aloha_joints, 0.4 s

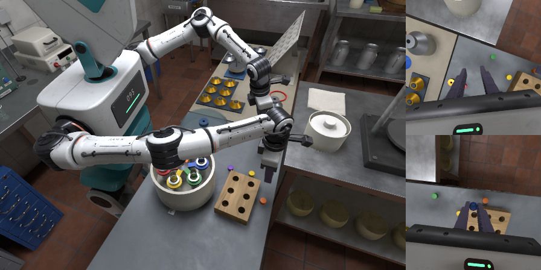R joints 99 -2 -109 35 108 -84 45, 632 -57 970, 8 -1 -100, -17 -98 0, 21. L joints 116 21 -121 76 108 -73 67, 592 163 1005, 19 7 -98, 34 -94 0, 39. Torso joints 368. Base. Camera 537 -521 1654, -19 65 -73, 97 23 -4
[2.027, 0.374, -2.113, 1.320, 1.890, -1.273, 1.167, 0.31, 1.735, -0.039, -1.902, 0.609, 1.886, -1.464, 0.789, 0.17, 0.368, 0.000, 0.000, 0.000]

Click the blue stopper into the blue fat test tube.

[2.050, 0.411, -2.120, 1.371, 1.884, -1.276, 1.195, 0.31, 1.909, -0.005, -1.874, 0.674, 1.966, -1.607, 0.817, 0.07, 0.367, 0.000, 0.000, 0.000]
